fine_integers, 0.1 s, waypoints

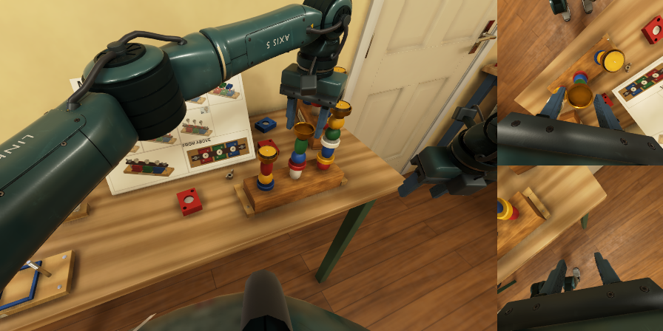R 425 -322 142, 25 0 -97, 1 -100 1, 53. L 536 -94 210, 0 -1 -100, 49 87 -1, 54. Base. Camera 111 4 503, 71 4 -70, 5 -100 0
42506,-32239,14247,31122,93,3957,5285,53624,-9416,20961,7937,30356,-202,5410,0,0,0

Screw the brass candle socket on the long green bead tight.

42601,-32174,14327,31121,94,3959,5285,53675,-9356,20860,3874,31162,-213,5410,-13,-27,-8
